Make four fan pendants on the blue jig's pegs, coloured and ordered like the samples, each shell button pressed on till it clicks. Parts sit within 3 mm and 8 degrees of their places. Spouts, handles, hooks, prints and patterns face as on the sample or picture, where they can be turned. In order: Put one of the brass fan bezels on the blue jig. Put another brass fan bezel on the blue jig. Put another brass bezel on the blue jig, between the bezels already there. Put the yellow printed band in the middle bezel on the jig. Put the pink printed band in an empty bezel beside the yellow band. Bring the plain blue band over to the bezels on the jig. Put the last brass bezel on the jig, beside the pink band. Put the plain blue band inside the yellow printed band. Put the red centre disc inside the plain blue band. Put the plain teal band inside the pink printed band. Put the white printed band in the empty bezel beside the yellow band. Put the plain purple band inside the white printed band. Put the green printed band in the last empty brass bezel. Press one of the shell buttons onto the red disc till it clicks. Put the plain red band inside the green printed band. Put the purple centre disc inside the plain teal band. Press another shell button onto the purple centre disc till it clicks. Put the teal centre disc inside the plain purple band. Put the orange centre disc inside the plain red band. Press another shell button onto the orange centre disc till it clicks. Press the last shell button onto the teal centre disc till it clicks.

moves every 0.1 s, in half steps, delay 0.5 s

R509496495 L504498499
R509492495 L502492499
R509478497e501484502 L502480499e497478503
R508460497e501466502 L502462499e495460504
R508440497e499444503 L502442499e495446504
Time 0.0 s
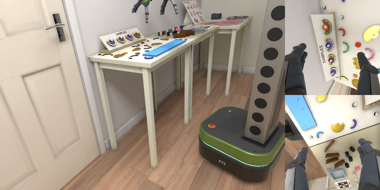C526 R549517654500600500433500574126t500425646i512574647m488574647e607432625 L493517625468588535559548435126t500575645i512426647m488426647e559471553

R509430495e497430503 L504432499e496438506
R511428494e497430503 L504430499e496434506
R511430494e499434503 L504432499e497434503
R511434494e502442499 L504436499e497432503
R509434495e502444499 L504438499e497432503
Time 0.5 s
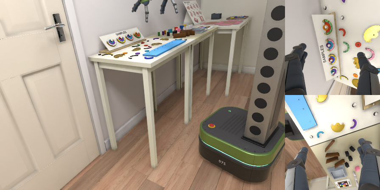C526 R549515654500600500433501574126t500425646i512574647m488574647e607430625 L493515625468588535559548435126t500575645i512426647m488426647e559469553

R509442495e506454498 L502444499e497434503
R511456494e506466498 L502458499e497444503
hold
hold
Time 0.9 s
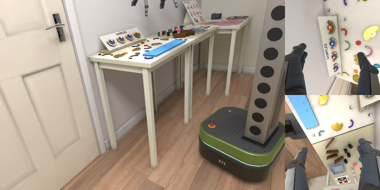C526 R549505654501600500433501574126t500425646i512574647m488574647e607419625 L493504625468588536559548435126t500575645i512426647m488426647e559460553

hold
hold
hold
hold
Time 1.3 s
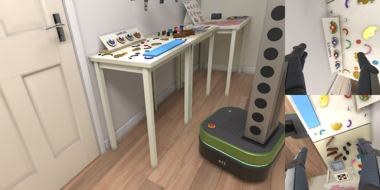C526 R549496654501600500433501574126t500425646i512574647m488574647e607411625 L493496625468588535559548435126t500575645i512426647m488426647e559450553

hold
hold
L504498499
hold
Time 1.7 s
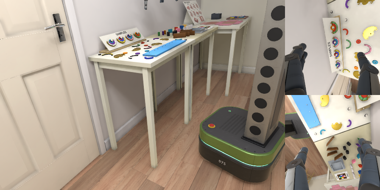C526 R549495654500600500433500574126t500425646i512574647m488574647e607410625 L493495625468588535559548435126t500575645i512426647m488426647e559448553

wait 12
R508498497501498502500t500503500i500497500m500497500 L503500497501502502500t500497500i500504500m500504500
R506504500501494504500t500511500i500489500m500489500 L507502495499504503500t500489500i500511500m500511500
R504516505505486509500t500504502i500497501m500497501e512536492 L514512491500512506500t500495502i500503501m500503501
R501532510509476514500t500501499i500499499m500499499e522564484 L523522486500520511500t500499500i500501500m500501500
R504552511514462521500t500503499i500497499m500497499e537602472 L536538477497532516500t500497499i500504499m500504499
R511566513519450525500t500502499i500497499m500497499 L548548468495544521500t500498498i500503499m500503499
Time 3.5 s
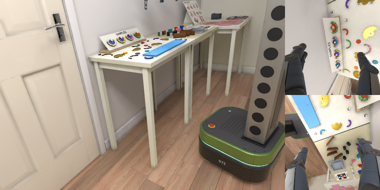C526 R549495654500600500433500574126t500425646i512574647m488574647e607410625 L493495625468588535559548435126t500575645i512426647m488426647e559448553

R526574508524438526500t500504500i500496500m500496500 L563556461491554524500t500497499i500503499m500503499
R539576501526432525500t500505501i500496501m500496501 L575560455488560525500t500497501i500503501m500503501
R554576492526428521500t500512502i500491502m500491502 L584560449486564526500t500489502i500509501m500509501
R571572484527428516500t500501500i500498500m500498500 L590560443481566526500t500499500i500501500m500501500
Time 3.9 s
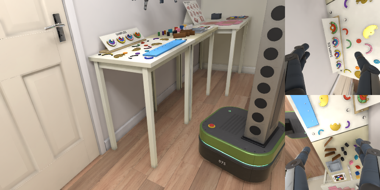C526 R548498656497600502429497570120t500431647i512568647m488568647e609414624 L494496624467587537554549432120t500569647i512431647m488431647e561451551

R589568475527426510500t500497499i500502499m500502499 L595558439477568525500
R605562468529426505500 L600556433474570524500
R622556462529426498500 L601554426469572521500i500498500m500498500
R637550454529424492500 L604552421467574522500
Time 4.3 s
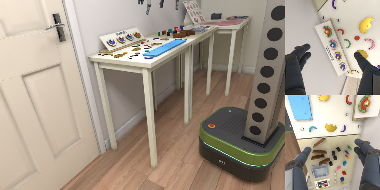C526 R550509658482598509413480545111t500436646i512563647m488563647e619436617 L502505619468585542529551419111t500565645i512437647m488437647e570460543

R652540451529424486500 L603548413465574521500i500499500m500499500
R664532449529422481500 L602546409460576520500
R673520448529424475500 L598540404458574519500
R671510449528428471500 L590534405458572519500
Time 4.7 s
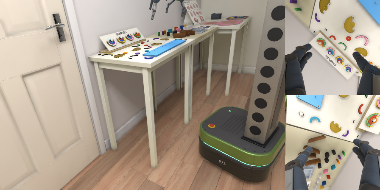C526 R562520655471595513405470505108t500437646i512562647m488562647e637457606 L517514610472585544491543410108t500563646i512438647m488438647e584468531

R654500457526438470500 L575526412462562518500
R628494466521448474500 L557520427469552513500
R589494477514464480500 L537512449478536510500
R555494487509478488500 L520508467487522505500
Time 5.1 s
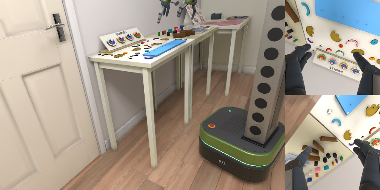C526 R584527648470594515410477462109t500436646i512562647m488562647e661470591 L533522597479590538452524416109t500564646i512437647m488437647e596473516

L511504483492510503500
R511498496503496497500
L503500497
hold
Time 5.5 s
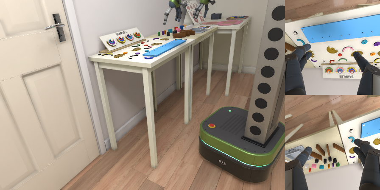C526 R609529641478596519428497430109t500436646i512562647m488562647e685474578 L546527583481595525423502436109t500564646i512437647m488437647e603474502

hold
hold
hold
hold
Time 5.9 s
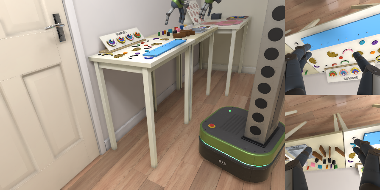C526 R615528640481596520435503424109t500436646i512562647m488562647e691473575 L548528579481596521418496443109t500564646i512437647m488437647e605473498

R501498497 L503498497
hold
L503498497
hold
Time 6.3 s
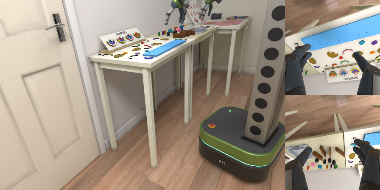C526 R616528639481596521436504424109t500436646i512562647m488562647e691473575 L548528579481596520418496443109t500564646i512437647m488437647e605473498

hold
B501500501
B506503505
B517508512
B529515521
B540520529
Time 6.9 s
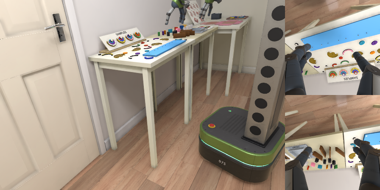C526 R616528639481596521436504424109t500436646i512562647m488562647e692473575 L548528579481596520418496443109t500564646i512437647m488437647e605473497

B547525536
B553528540
B555529542
B554528541
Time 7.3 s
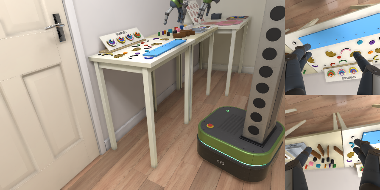C526 R610527640480596521437504422109t500436646i512562647m488562647e688473577 L544527578480596520419495441109t500564646i512437647m488437647e602473498

B550526539
B544523534
B536518527
B525513519
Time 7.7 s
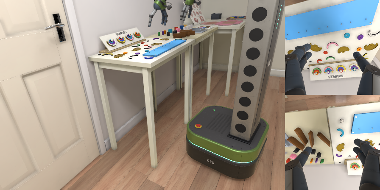C526 R575528642479596518446504416109t500436646i512562647m488562647e662473587 L516528574479596518426496433109t500564646i512437647m488437647e585473500

B513507510
B508503503
B515502500
B529504500
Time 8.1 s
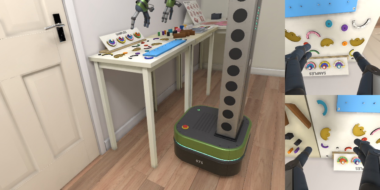C526 R541528640477596516455504411109t500436646i512562647m488562647e633473595 L490528566477596515433496425109t500564646i512437647m488437647e566473500

B541507500
B547509501
B546509501
B539507500
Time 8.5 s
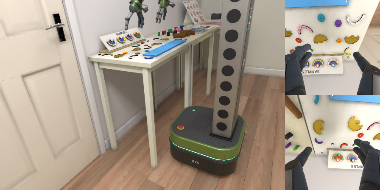C526 R532528639476596515458504409109t500436646i512562647m488562647e623473597 L483528563477596515435496424109t500564646i512437647m488437647e559473499

B526505500
B511502500
hold
hold
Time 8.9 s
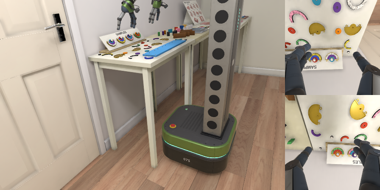C526 R516528646476596515458504409109t500436646i512562647m488562647e608473603 L467528571476596514436496424109t500564646i512437647m488437647e545473506

hold
hold
hold
hold
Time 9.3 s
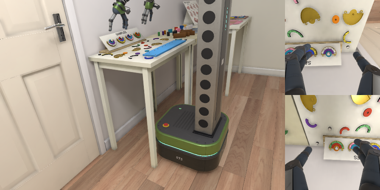C526 R506528650477596515458504409109t500436646i512562647m488562647e598473608 L457528574477596515436496424109t500564646i512437647m488437647e534473509

hold
hold
hold
hold
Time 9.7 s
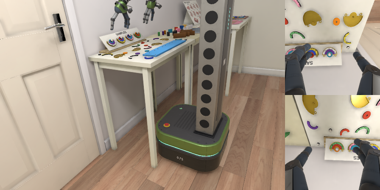C526 R508528649476596515458504409109t500436646i512562647m488562647e598473607 L459528574476596515436496424109t500564646i512437647m488437647e534473510

hold
hold
hold
R502500498500502500500t500507500i500491500m500491500 L502500498500498500500t500492500i500508500m500508500
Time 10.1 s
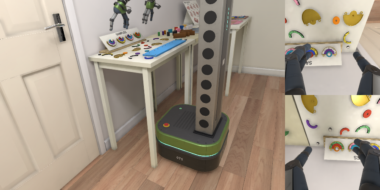C526 R507528649476596515458504409109t500436646i512562647m488562647e598473608 L458528574477596515436496424109t500564646i512437647m488437647e534473510

R506502494498508502500t500511500i500488500m500488500 L504502494502494498500t500488500i500511500m500511500
R507508485494522504500t500511500i500488500m500488500 L501508488502482496500t500488500i500511500m500511500
R508518475490538507500t500511499i500488499m500488499 L499516482503470492500t500489500i500511500m500511500
R512528463483560509500t500511497i500488494m500488494 L496528474507452487500t500488496i500512497m500512497
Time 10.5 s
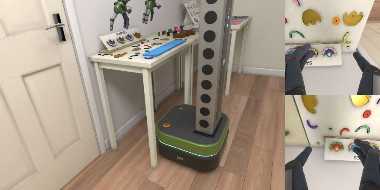C526 R507528650476596515458504409109t500436646i512562647m488562647e597473608 L458528574477596515436496424109t500564646i512437647m488437647e534473510

R515538453479578511500t500511493i500487490m500487490 L496536466509438483500t500488492i500512493m500512493
R518544445473594514500t500511489i500494493m500494493 L495544460509424479500t500490489i500512488m500512488
R520548440471602516500t500506493i500496493m500496493 L495546456509418479500t500495498i500502501m500502501
R522548438469606514500t500504495i500499498m500499498 L495548454509414479500t500498497i500501497m500501497
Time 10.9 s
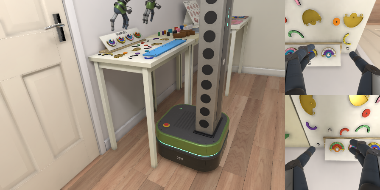C526 R508529648476596515452502412086t500447646i512550646m488550646e597473608 L458529573477596514439497421087t500552646i512448647m488448647e534473510

R522550436467608512500t500503500i500497498m500497498 L497548452507412481500t500498499i500501499m500501499
R522550436464608508500t500501498i500499499m500499499 L495548452507412483500t500492497i500507496m500507496
R522550436464610504500t500503499i500498499m500498499 L495550452505412484500t500500499i500500499m500500499
R522554438464610498500t500505498i500496499m500496499 L495554452505412486500t500497498i500502499m500502499
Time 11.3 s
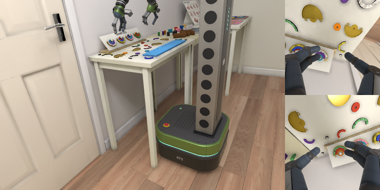C526 R509535641475596514421489439058t500461637i512537638m488537638e595473608 L457535568482598512469506405056t500538637i512464638m488464638e532474514

R520558438465610492500t500499499i500500499m500500499 L495558452503412486500t500503498i500499497m500499497
R518564441469608486500t500498499 L495566454501414484500t500499499i500501499m500501499
R518570443473604480500i500502500m500502500 L495570456497418484500t500502499i500499498m500499498
R517570449479592479500 L497572462497428484500
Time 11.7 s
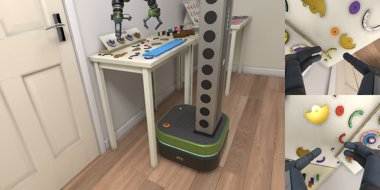C526 R512543631476596511403476495053t500464635i512534635m488534635e593473609 L457543561486599509516511402050t500533636i512466638m488466638e528474518

R513568457483574481500 L498568468495442486500t500502499
R508554471489552483500 L498554478495460488500
R507540481493532486500 L499538486495476490500
R503522492497516490500 L502522494498488494500
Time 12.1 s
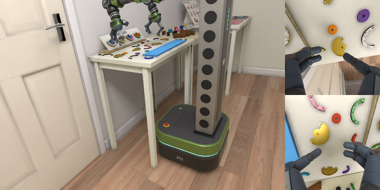C526 R515552622485599506417484553052t500465633i512534634m488534634e591474609 L456552553491600505560509420050t500534634i512466636m488466636e522473521

hold
hold
hold
hold
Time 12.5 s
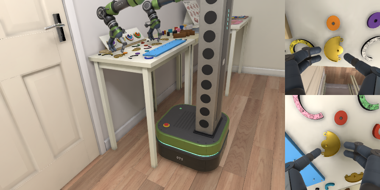C526 R517563615497600501443497582053t500464633i512534634m488534634e587474610 L455563549498600501582502442053t500536633i512466635m488466635e514472524

R504508500 L502506500
R504516500498498500500 L504514500
R504522500 L504520500
R504522500 L504520500
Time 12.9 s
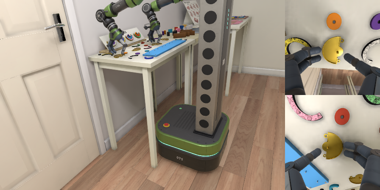C526 R517565615500600500447500585053t500464633i512534634m488534634e585473610 L455565548500600500584500445053t500536633i512466635m488466635e511471525

R504518500 L504516498
R504514500 L502512498
hold
hold
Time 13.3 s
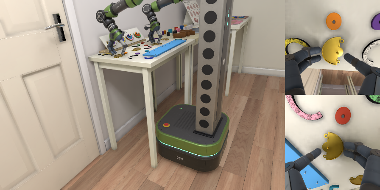C526 R518566615500600500446500584053t500464633i512534634m488534634e584473610 L455566548500600500584500445053t500536633i512466635m488466635e511471525

Ri500501500m500501500
L502506500t500500501
hold
hold
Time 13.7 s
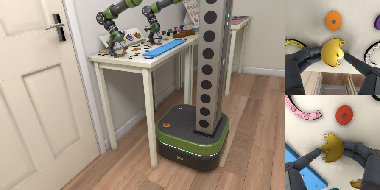C526 R518568615500600499446500584053t500464633i512534634m488534634e583473611 L455568548500600500583500445053t500536633i512465634m488465634e509471526

Rt500504497 Lt500495497i500504496
Rt500505497i500499500m500499500 Li500505496
Lt500495497i500499500
Rt500504500i500500501m500500501 L504504498t500496499
Rt500505500 Lt500495500i500497502
Rt500505500 Lt500499500i500501500m500501500
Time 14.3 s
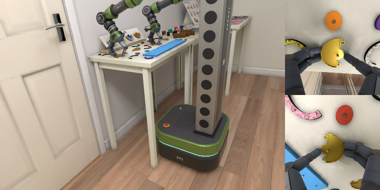C526 R518568615500600499446501584053t500465632i512535633m488535633e582473611 L455568548500600500583500445053t500536633i512466634m488465634e509471526

Rt500502499i500498500m500498500 Lt500496498i500504499m500504499
Rt500506497i500494498m500494498 Lt500493496i500508497m500508498
Rt500510495i500490497m500490497 Lt500489495i500510497m500510498
Rt500511495
